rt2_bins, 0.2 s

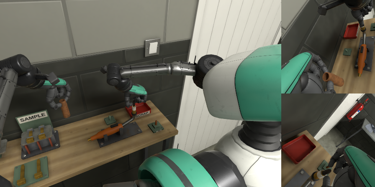R 512 66 153, 0 0 -100, 21 -98 0, 12, tips 17 28 107, 18 66 108, 6 43 75, -10 40 66, -21 39 60. L 528 351 242, 0 0 -100, -70 72 0, 8, tips 19 -31 108, 18 -63 109, 6 -45 63, -10 -43 56, -22 -42 51. Base. Camera -53 342 639, 73 -39 -56, -47 -88 1

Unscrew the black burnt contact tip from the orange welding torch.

0 128 128 127 128 128 128 224 128 128 128 128 128 128 128 128 128 128 128 128 128 128 128 128 128 128 128 128 128 255 128 128 128 128 128 128 128 128 128 128 128 128 128 128 128 128 128 128
